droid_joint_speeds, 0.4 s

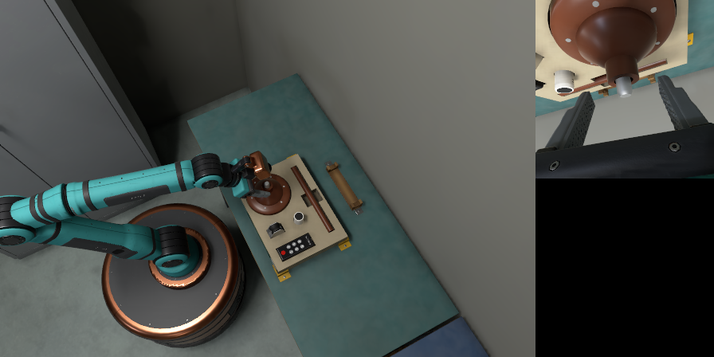R joints 11 -36 130 -1 43 1, 446 -73 988, 66 -13 -74, 19 98 0, 70. Camera 276 -624 2209, 14 41 -90, 91 -42 -5

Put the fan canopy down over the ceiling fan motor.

[0.07, 0.01, -0.31, -0.02, 0.54, 0.04, 0.36]
